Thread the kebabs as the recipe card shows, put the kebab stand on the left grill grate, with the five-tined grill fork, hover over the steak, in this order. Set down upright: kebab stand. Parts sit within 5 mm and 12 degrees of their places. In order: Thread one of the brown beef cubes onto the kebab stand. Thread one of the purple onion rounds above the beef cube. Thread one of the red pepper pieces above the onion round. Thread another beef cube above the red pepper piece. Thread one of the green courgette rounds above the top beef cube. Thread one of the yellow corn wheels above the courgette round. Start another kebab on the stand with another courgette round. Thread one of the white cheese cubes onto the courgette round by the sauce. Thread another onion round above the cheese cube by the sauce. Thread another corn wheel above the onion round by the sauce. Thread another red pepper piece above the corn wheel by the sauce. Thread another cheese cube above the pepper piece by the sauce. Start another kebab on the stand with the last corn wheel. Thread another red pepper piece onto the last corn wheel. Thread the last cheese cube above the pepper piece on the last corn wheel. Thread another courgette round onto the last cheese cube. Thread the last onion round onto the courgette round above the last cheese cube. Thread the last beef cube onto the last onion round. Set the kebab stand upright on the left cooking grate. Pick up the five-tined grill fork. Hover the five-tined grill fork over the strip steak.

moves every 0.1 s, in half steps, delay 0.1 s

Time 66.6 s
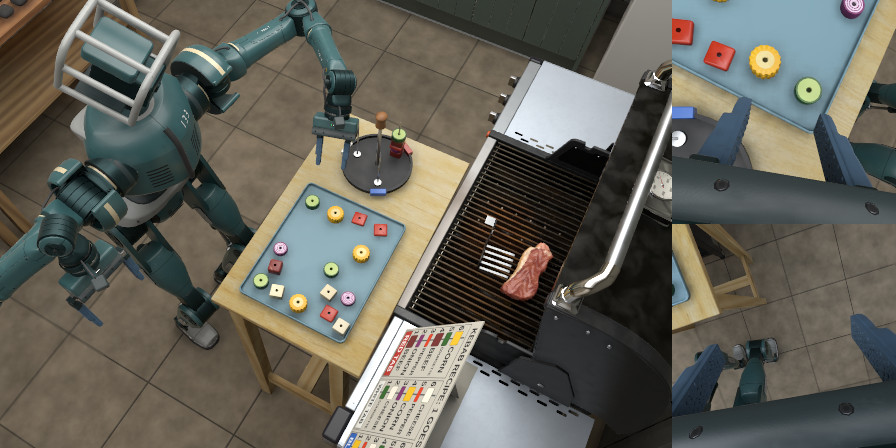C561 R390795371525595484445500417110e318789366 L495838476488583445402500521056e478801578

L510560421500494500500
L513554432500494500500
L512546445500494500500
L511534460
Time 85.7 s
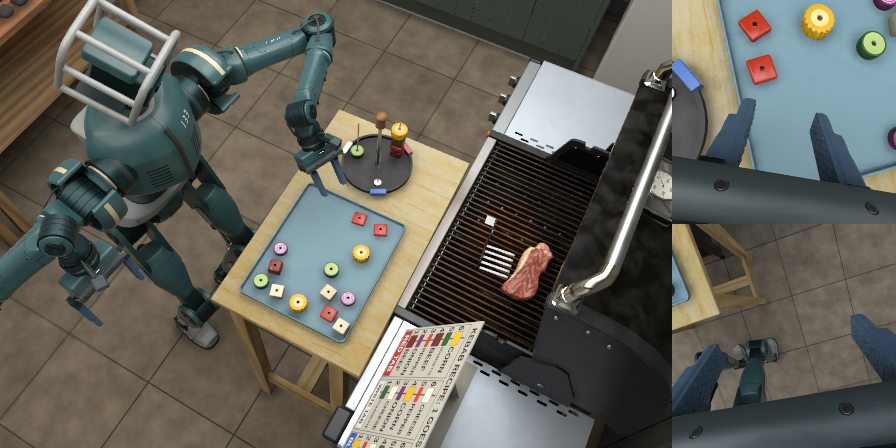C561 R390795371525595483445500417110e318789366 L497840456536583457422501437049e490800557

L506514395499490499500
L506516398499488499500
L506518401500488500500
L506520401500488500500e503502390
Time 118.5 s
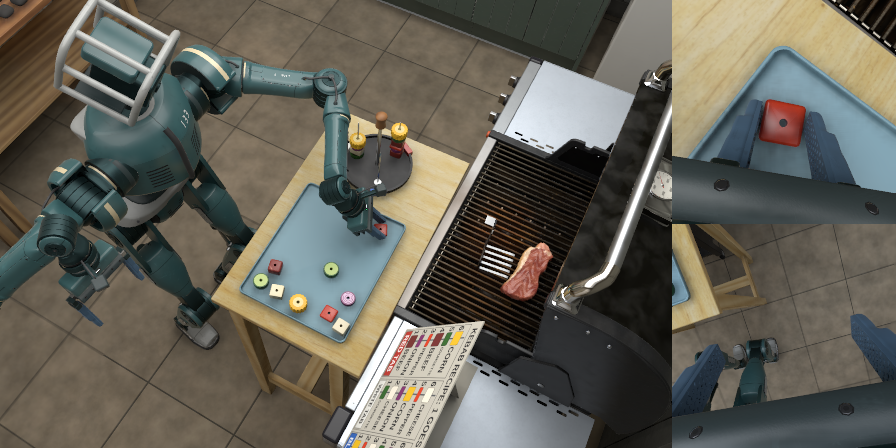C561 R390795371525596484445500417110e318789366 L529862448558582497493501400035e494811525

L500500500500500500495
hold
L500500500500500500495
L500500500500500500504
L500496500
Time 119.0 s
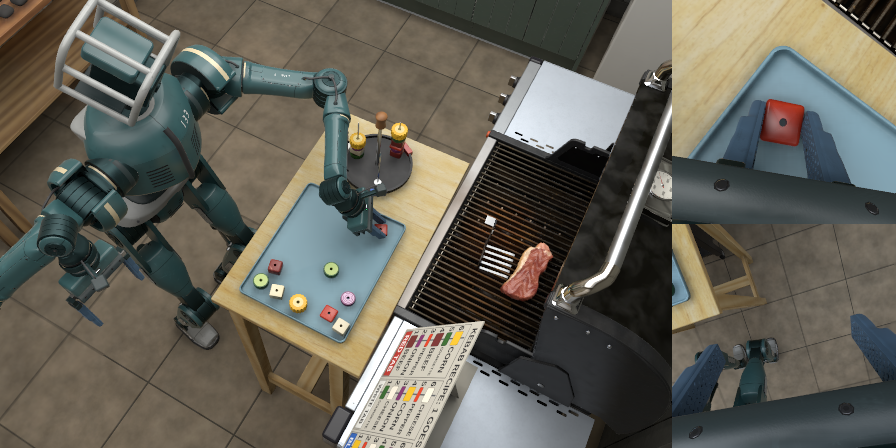C561 R390795371525596484445500417110e318789366 L529862448557582497493501400033e494811525

L500488500
L500472500
L500452503500502500500e503470500
L493440516501504501500
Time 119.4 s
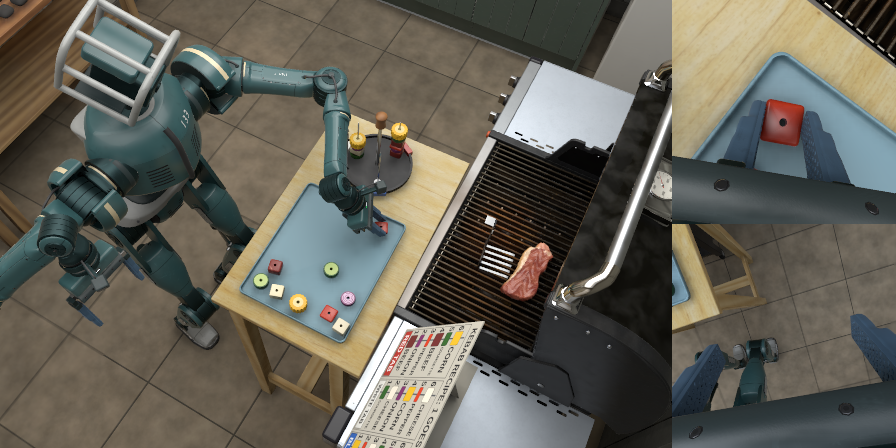C561 R390795371525596484445500417110e319789366 L529854448558582496492501400033e495807526

L482434539501506501500
L474436559500508500500
L470440571500512500500
L465448577500514500500
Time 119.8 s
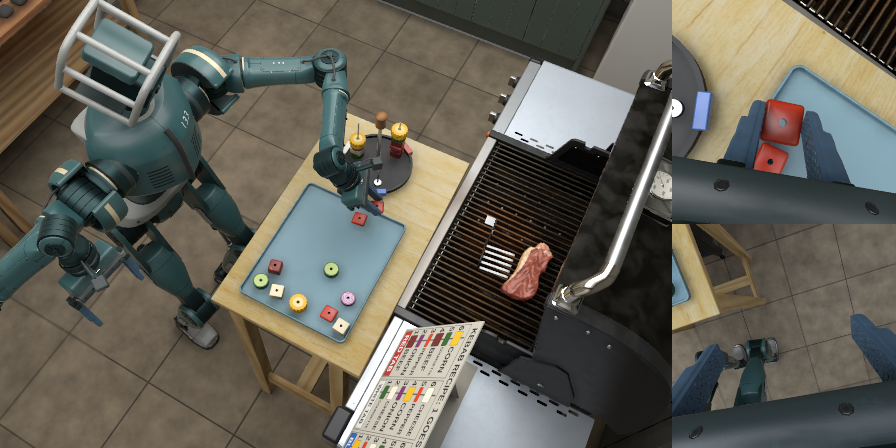C561 R390795371525596484445500417110e319790366 L524842460557582493486501401033e494801539

L462450580500514500500
L462452583501514501500
L461454584501516501500
L461458584500516500500
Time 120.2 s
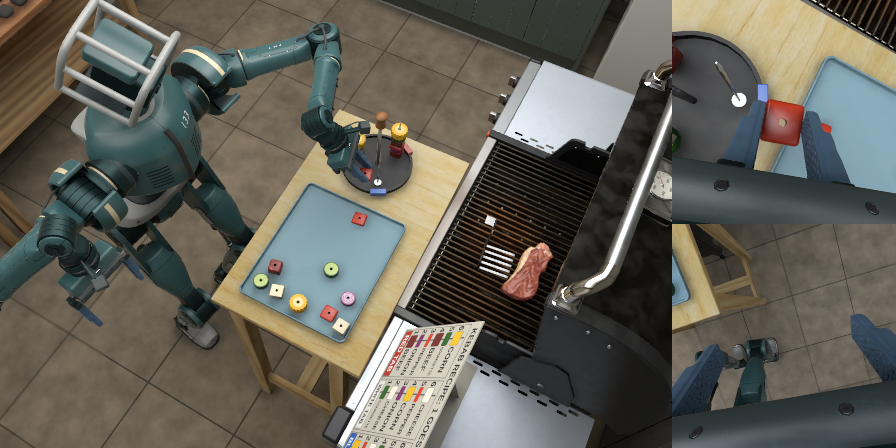C561 R390795371525596484445500417110e319790366 L516831478556582486474501403033e489799560

L459462586501518501500e447492596
L464464587501518501500e437494595
L468470588500518500500
L473480588500516500500
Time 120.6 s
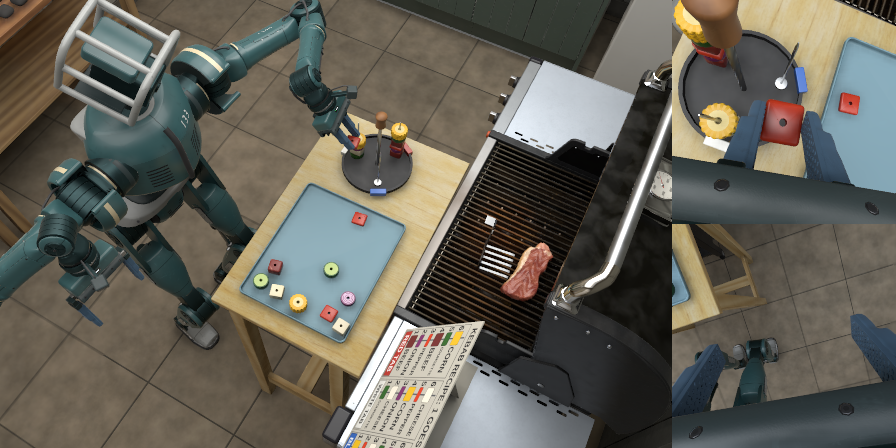C561 R390795371525596484445500417110e318789366 L509823497553582479462501408033e475798581

L483488581501514501500
L491494564501510501500
L497498544500506500500
L499500527500504500500
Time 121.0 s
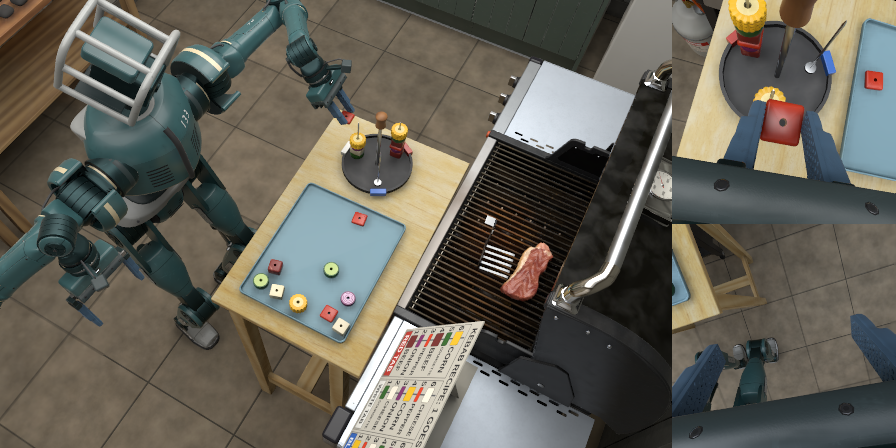C561 R390795371525596484445500417110e318789366 L506821512551582474454501411033e461802594

hold
hold
hold
hold
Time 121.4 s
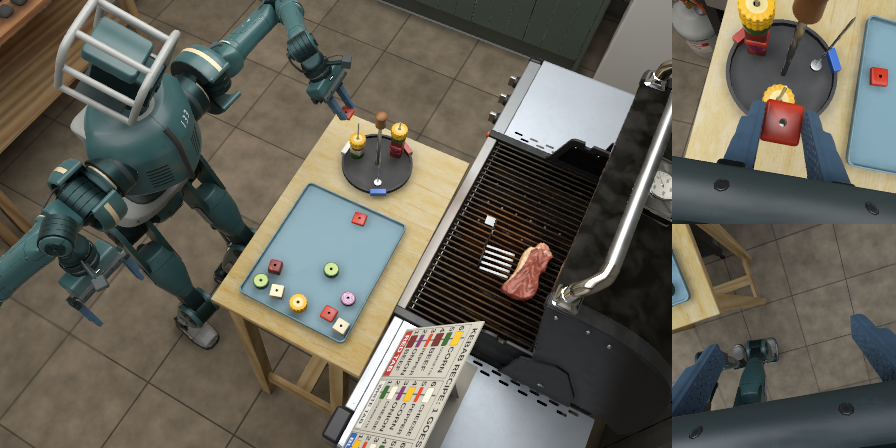C561 R390795371525596484445500417110e318789366 L506821512551582474454501411033e459802595

L517500494
L532500487
L536502482
L532502484
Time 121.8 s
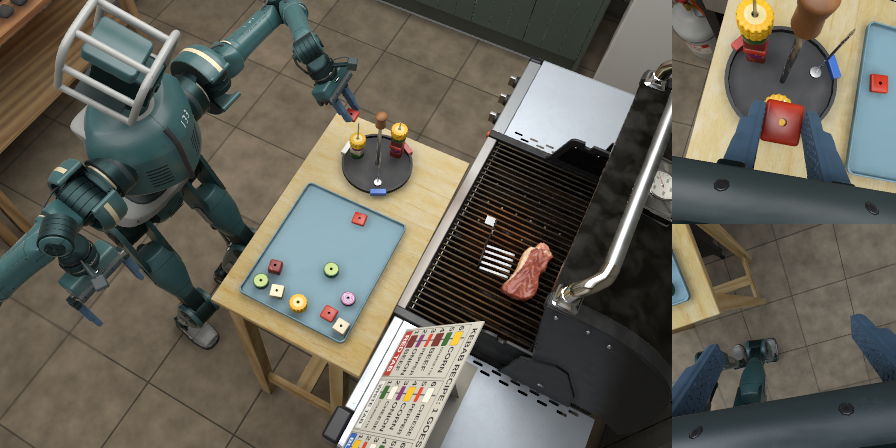C561 R390795371525596484445500417110e318789366 L512822510550583475454501411033e463801592

L521506490
L510512496
L503520500
L500526500
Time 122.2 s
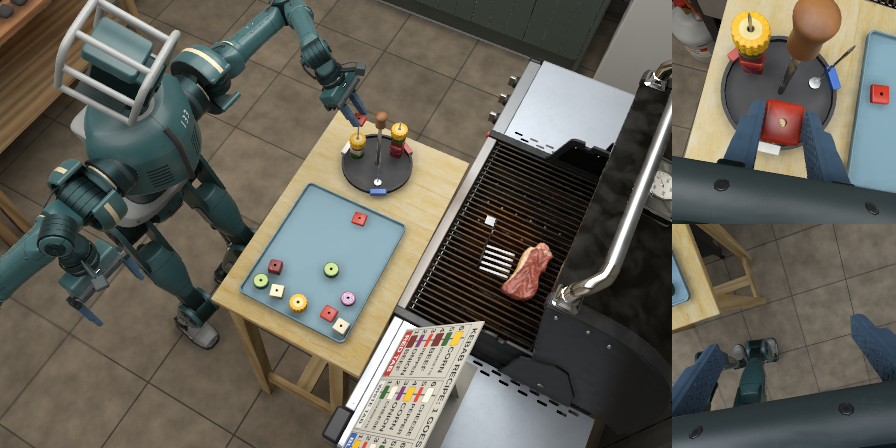C561 R390795371525596484445500417110e318789366 L515824509550582474454501411033e464801591

L500540500
L500552500
L500560500
L500558500
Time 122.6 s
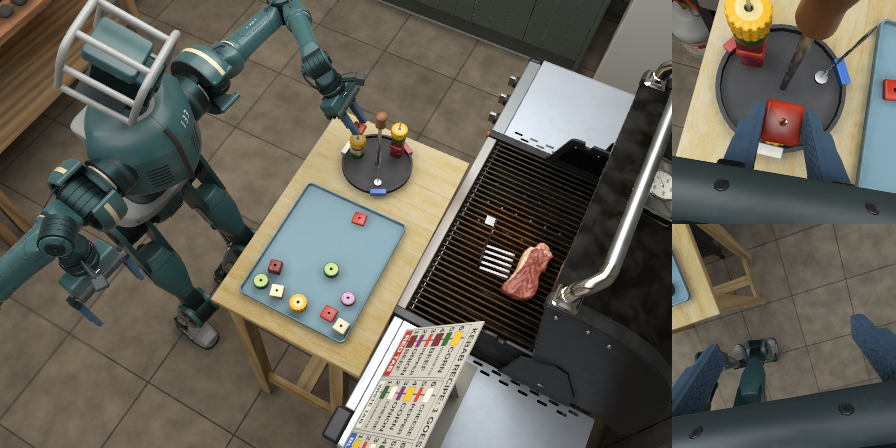C561 R390795371525596484445500417110e318789366 L515837509550583475454501411033e462802593

L499544501
L499528501
L500514500
hold
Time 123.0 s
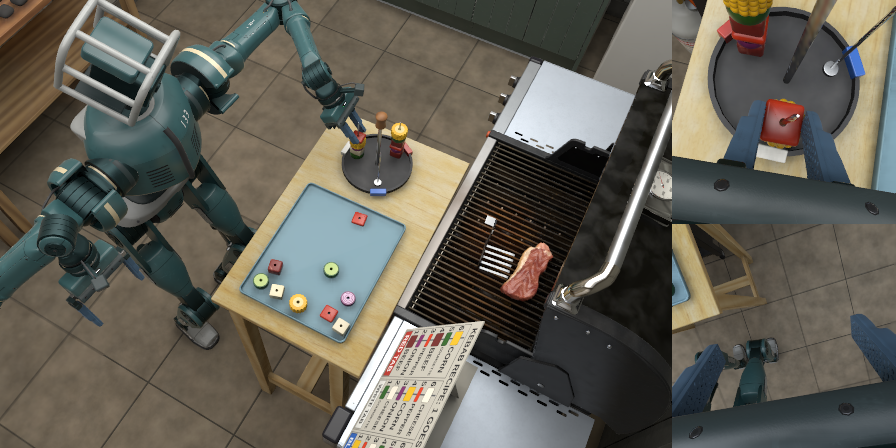C561 R390795371525596484445500417110e318789366 L514842509551582474454501411033e461802594

hold
L500502500500500500512
hold
hold
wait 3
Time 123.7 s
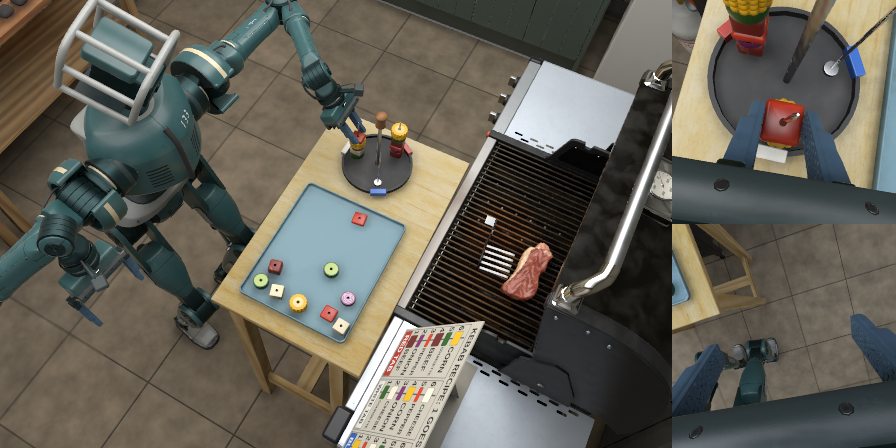C561 R390795371525596484445500417110e318789366 L514842509551582474454501411041e461802594

hold
hold
L494494503
L485484507
L473472510
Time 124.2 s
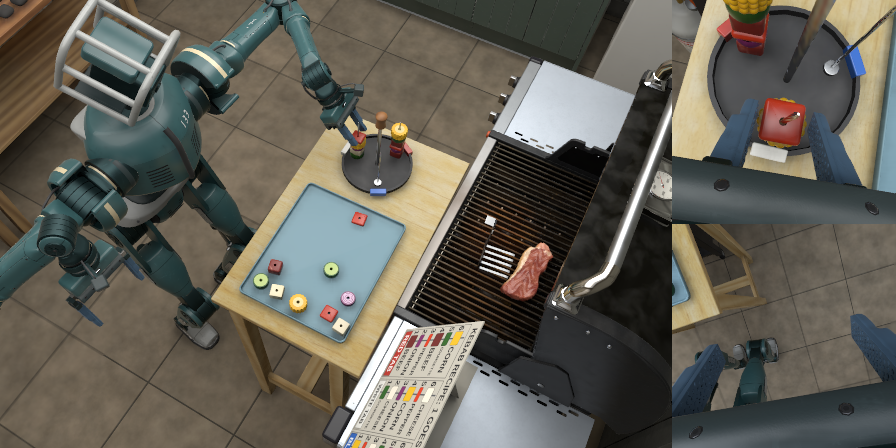C561 R390795371525596484445500417110e318789366 L513841510551582474454501411045e460802595

L461460512
L457452492500498500500
L460448456
L466456423501496501500
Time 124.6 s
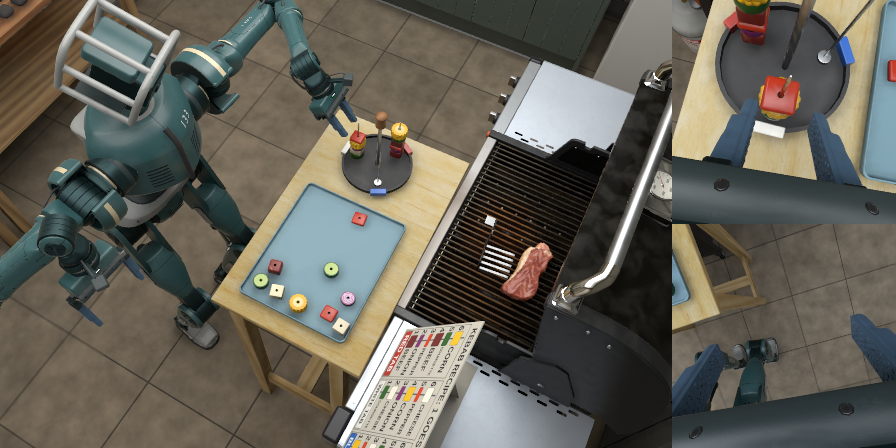C561 R390795371525595483445500417110e318789366 L504831507551582475454501411045e462802593

L474470406e600476413
L478482401499496501500e593472403
L477488400500496500500
L475498401500496500500
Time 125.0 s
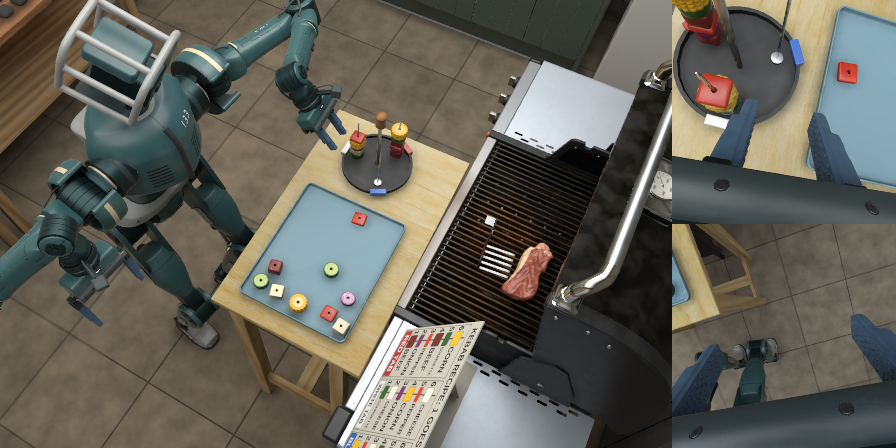C561 R390795371525596484445500417110e319789366 L499826489552582477457501410045e482796572

R500500500 L474506400500494500500
L474512403500494500500
L471516403499494499500
L468522403499494499500e525492382
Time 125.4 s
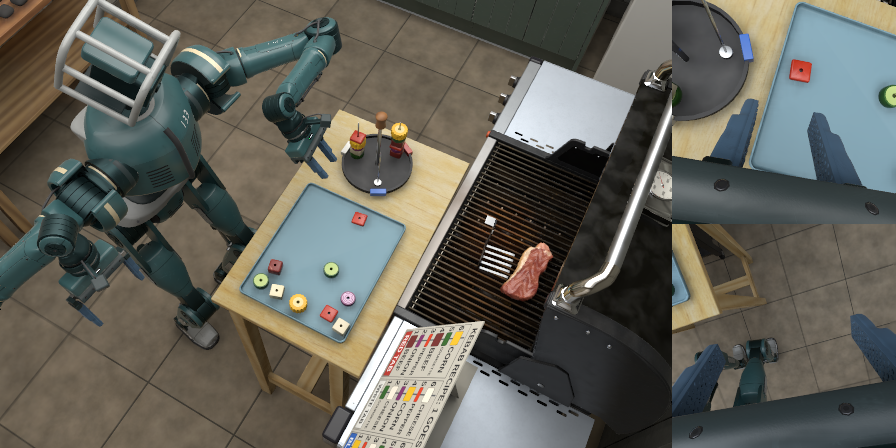C561 R390795371525596483445500417110e319789366 L492828464553582480462502408045e493794544

L467526407500494500500e513496385
L466528412500492500500e503496390
L464532410499492501500e492484393
L463534412497492500500e484488396
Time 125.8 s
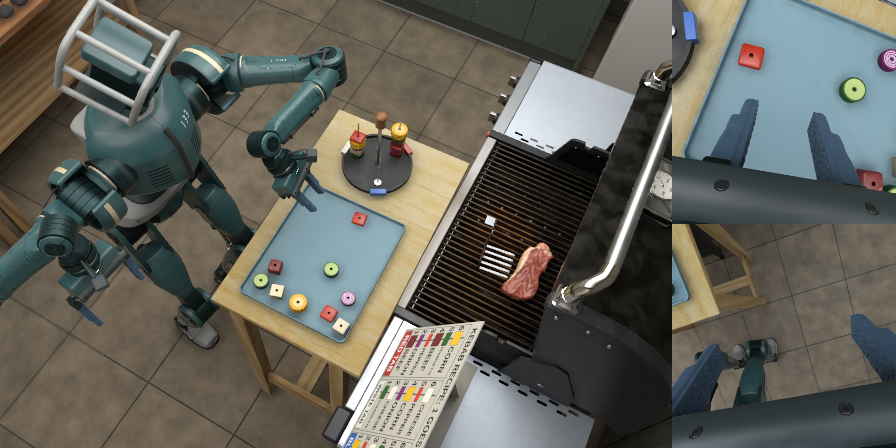C561 R390795371525596483445500417110e318789366 L484835444555582483468502405045e493792518

L462536416499492499500e478504399
L460538417500494500500
L460540417500492500500
L460542417500492500500
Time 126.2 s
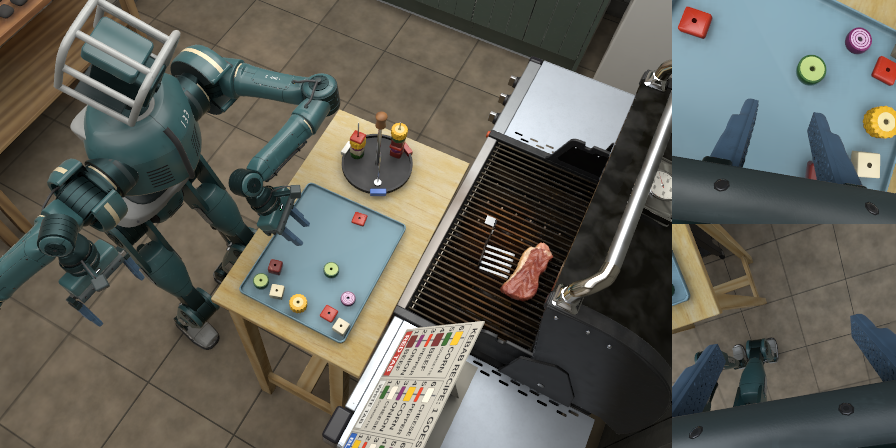C561 R390795371525596484445500417110e319789366 L475843426556582487474502403045e487794496

L459542419499494501500
L460538423499494501500
L466530431499494499500
L475522445499496499500
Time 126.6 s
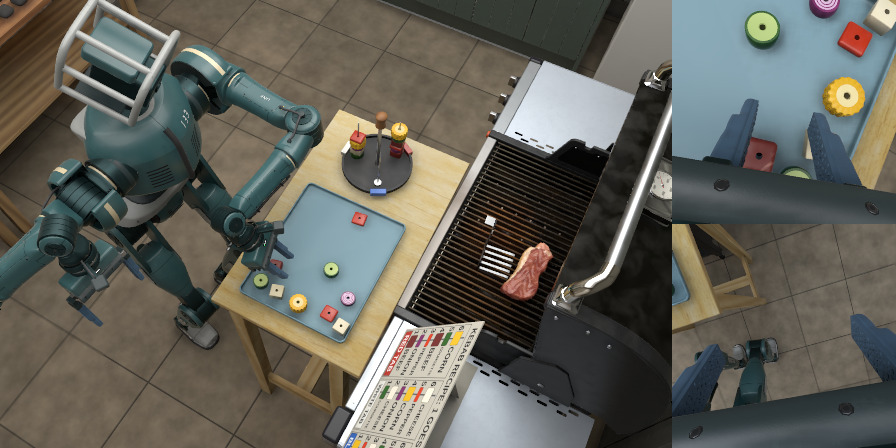C561 R390795371525596484445500417110e318789366 L466851409557581490479502402045e475799478

L484514459499498501500
L491508475
L496504490500500500500
hold
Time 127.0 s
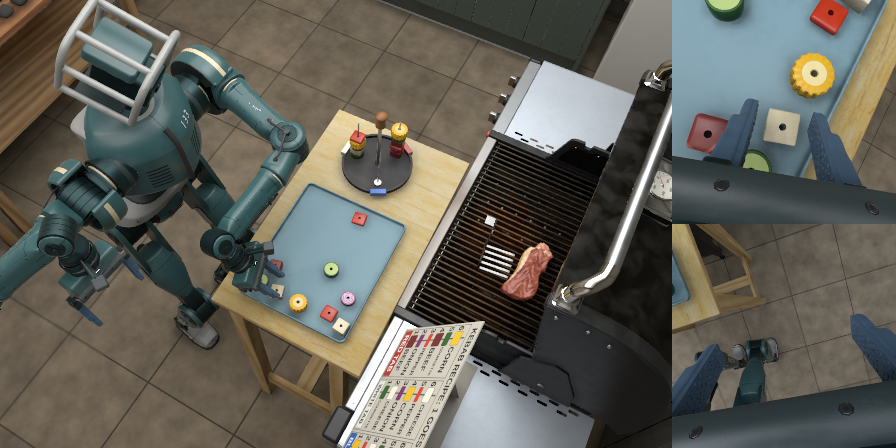C561 R390795371525596484445500417110e318789366 L463853403557582490481501402045e471801473

hold
hold
hold
L500508500
L500518500
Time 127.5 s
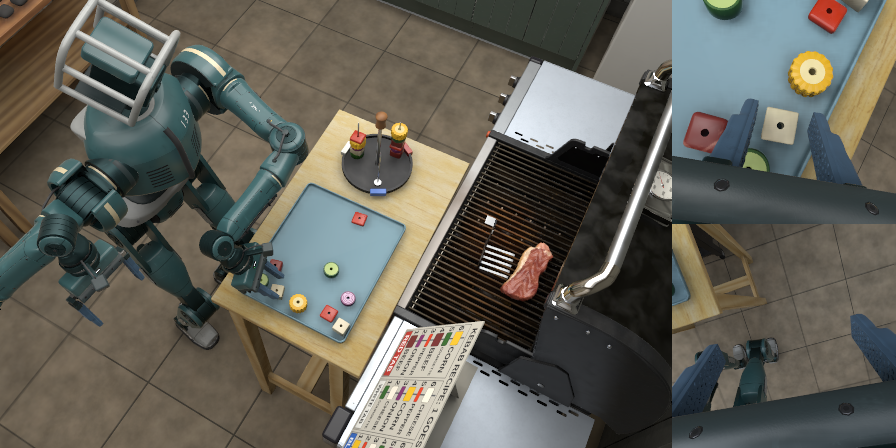C561 R390795371525596484445500417110e318789366 L463853403557581490481502402045e471801473

L500522500
L500522500
L500518500
L500514500
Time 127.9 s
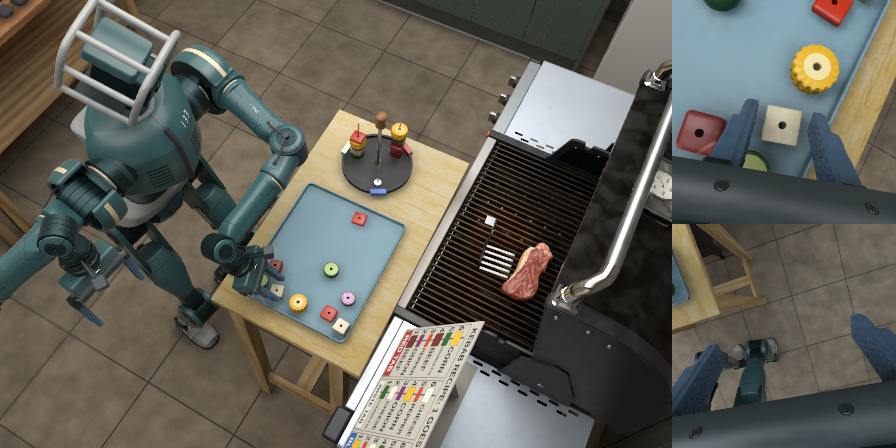C561 R390795371525596484445500417110e318789366 L463858403557581490481502402045e471804473

hold
L500502500
hold
hold
L500500500500500500495
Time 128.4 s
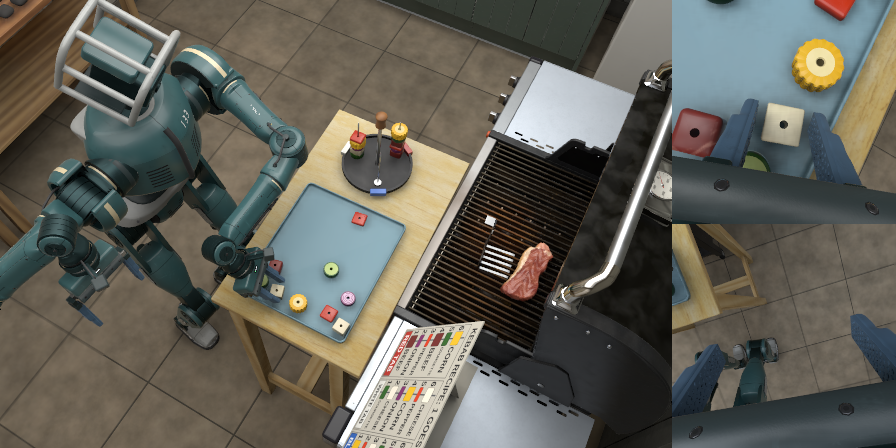C561 R390795371525596484445500417110e318789366 L463859403557581490481502402045e471804473

hold
L500500500500500500495
hold
L500500500500500500495
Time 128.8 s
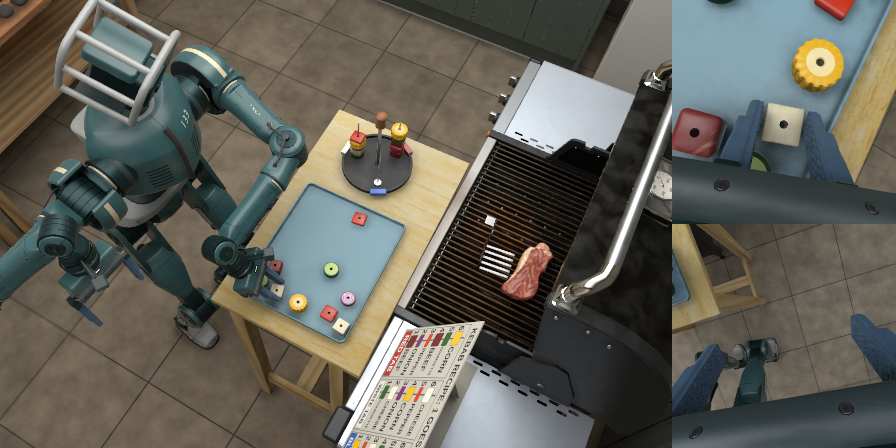C561 R390795371525596484445500417110e318789366 L463859403557581490481502402036e470804473

hold
L500500500500500500495
hold
L500500500500500500495
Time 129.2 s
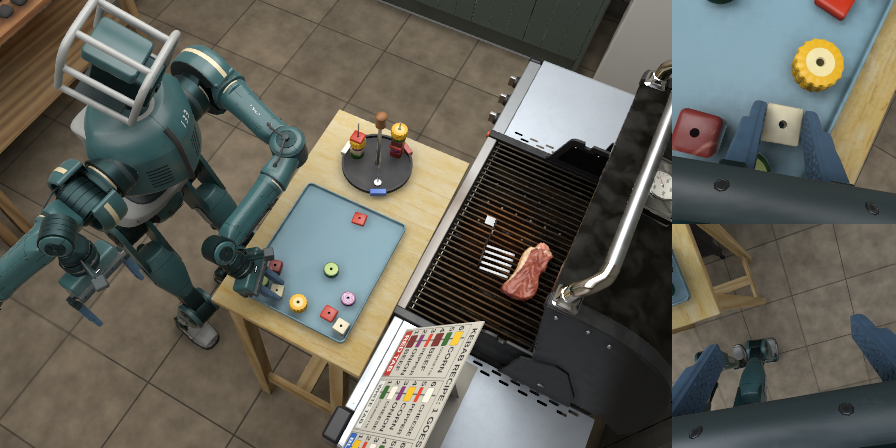C561 R390795371525596484445500417110e318789366 L463859403557581490481502402031e470804473

L500500500500500500504
L500496500
L500486500
L501472504
L504458510
L512456528
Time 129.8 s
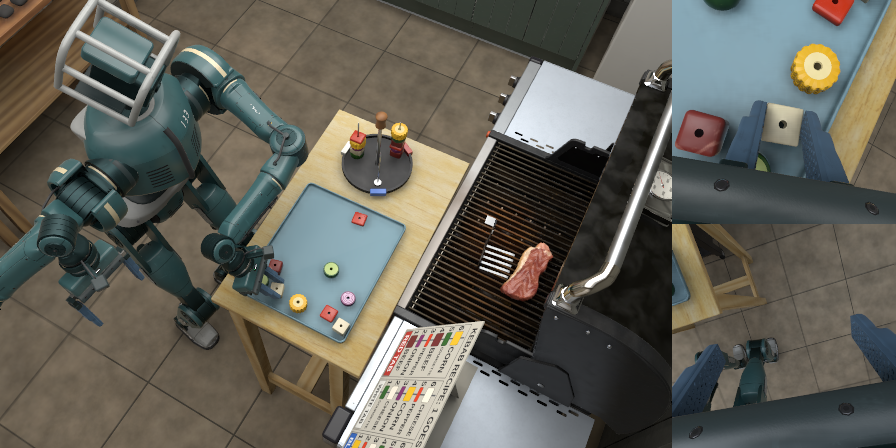C561 R390795371525596484445500417110e318789366 L464855404557581490480502402031e472801474

L525460555500502500500
L534468574500504500500e552474567
L537470586500504500500e551454580
L537472588500504500500e546454585
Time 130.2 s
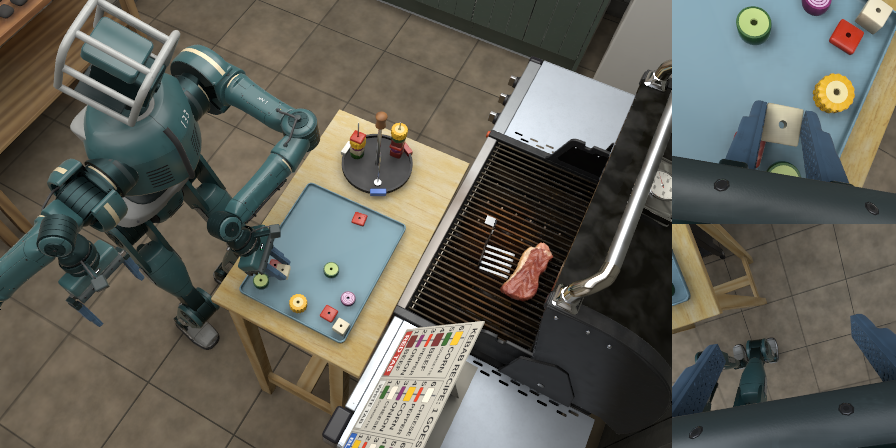C561 R390795371525596484445500417110e318789366 L470847416557581488478501402031e482794488

L539470590501506501500e543468594
L540470588501506501500e536478595
L539472590501506501500
L537472588503506500500
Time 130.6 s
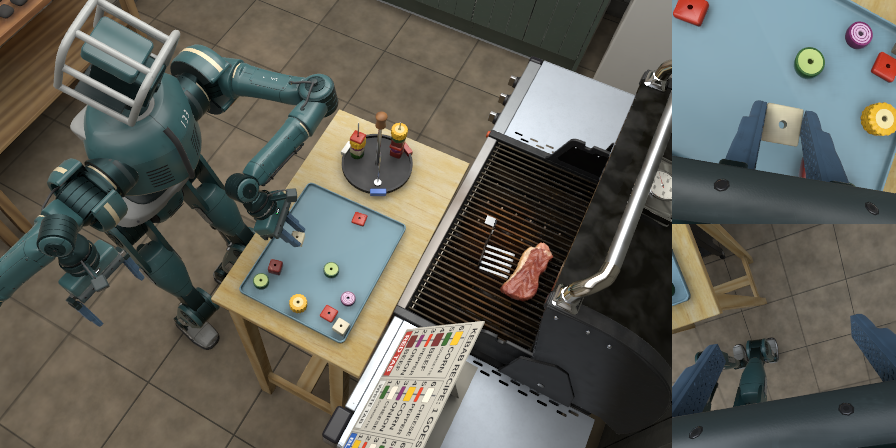C561 R390795371525596484445500417110e318789366 L479839438556582485473501404031e491788509

L539472590501508499500
L539472590500508500500
L537474588500508500500
L536474587500508500500
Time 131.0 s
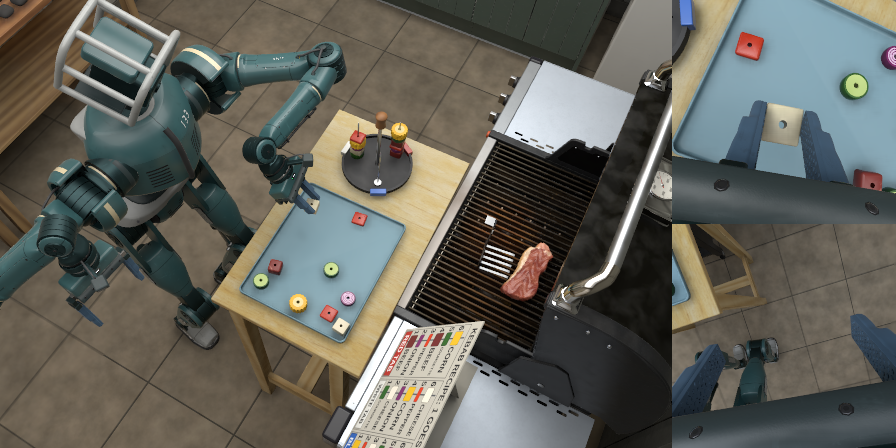C561 R390795371525596484445500417110e318789366 L488833458555582482467501406031e493788535

L534472588501508501500e477502622
L536472590503510500500e466504622
L534474588501510499500e458522615
L533474590500508500500
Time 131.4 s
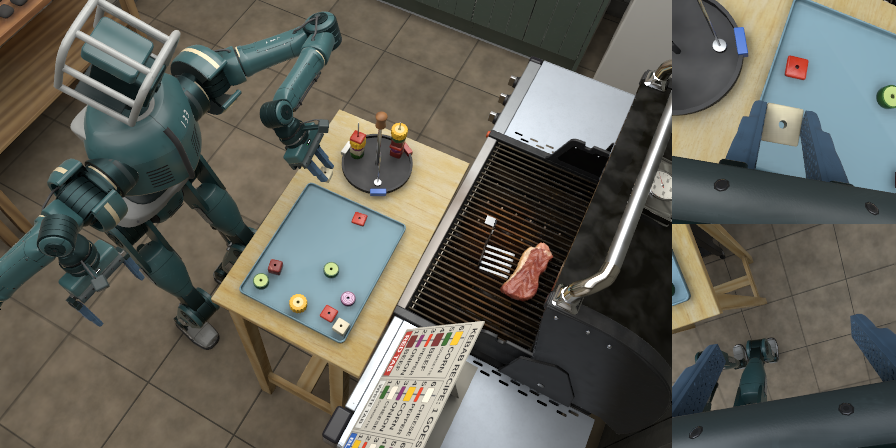C561 R390795371525596484445500417110e318789366 L496827477553582478460501408031e487790562

L530474593500508500500
L526476591500510500500
L524478593500510500500
L522482587500508500500
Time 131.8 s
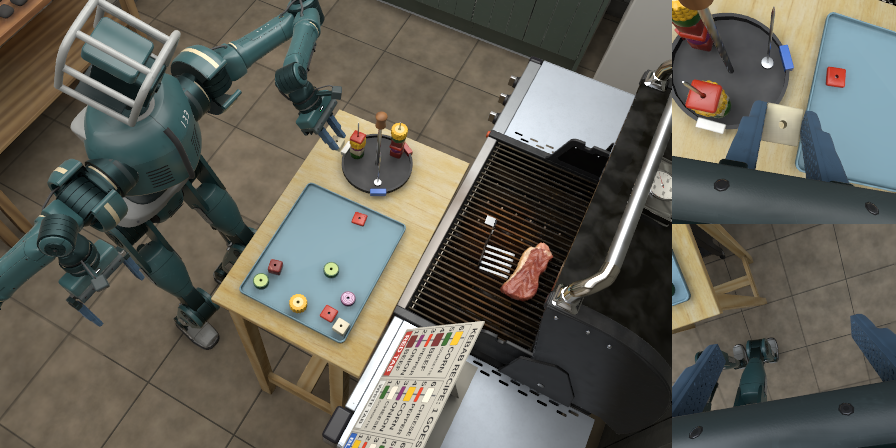C561 R390795371525596484445500417110e318789366 L503822498551582474453500412031e471798585

L520484577503506500500
L517488560503506500500
L512492542
L509494525500502500500
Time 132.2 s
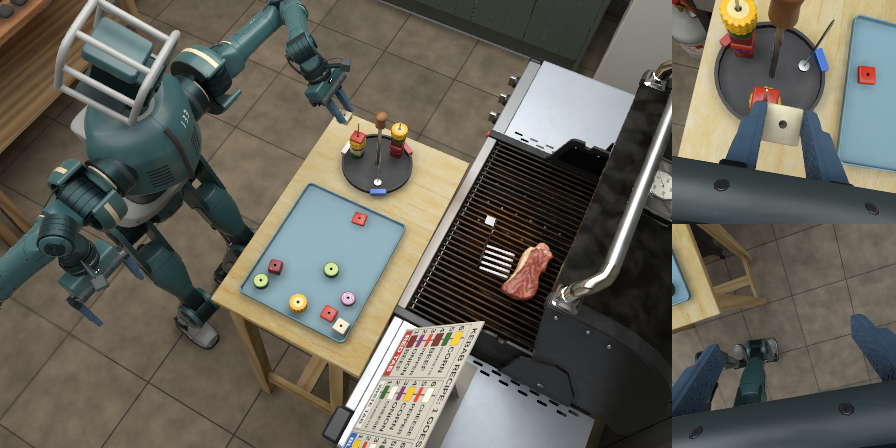C561 R390795371525596484445500417110e318789366 L506819511549583472450501414031e460802594

hold
hold
hold
L515500493
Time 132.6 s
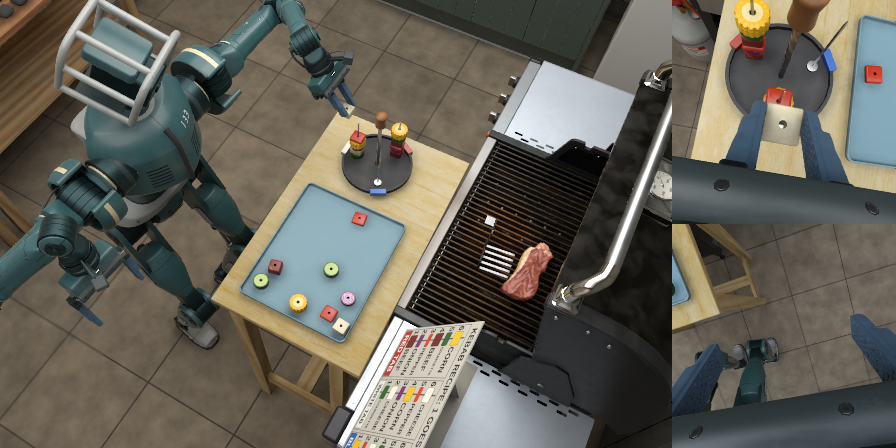C561 R390795371525596484445500417110e318789366 L507819513549583472449501414031e459803595

L529502484
L535502481
L531502482
L520506488
